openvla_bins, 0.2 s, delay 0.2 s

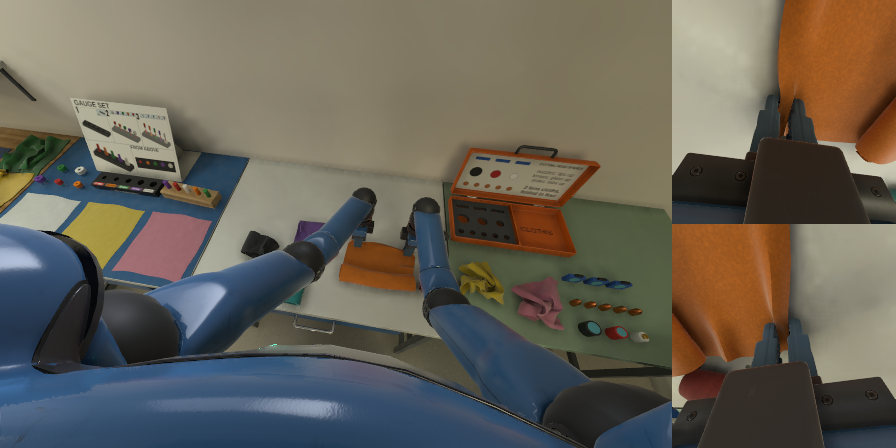R 265 99 933, -3 64 77, 17 -75 64, 13. L 83 68 953, -2 64 77, -17 75 -64, 14. Base. Head 10 58. Camera 1659, 0 -53 -85

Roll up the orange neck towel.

127 129 127 126 128 128 16 129 129 127 125 127 129 15 128 128 128 128 128
